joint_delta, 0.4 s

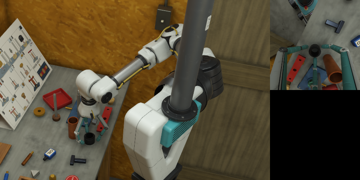R joints 68 47 -103 124 60 -76 54, 422 -139 843, 0 0 -100, 88 48 0, 57, tips 0 -35 199, 31 17 200, -30 18 200. Torso joints 467. Base. Camera -365 636 2078, 45 -60 -66, -76 -65 8

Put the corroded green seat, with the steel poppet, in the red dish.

R544518534547559455503499t500500500i500500500m500500500 B500500500
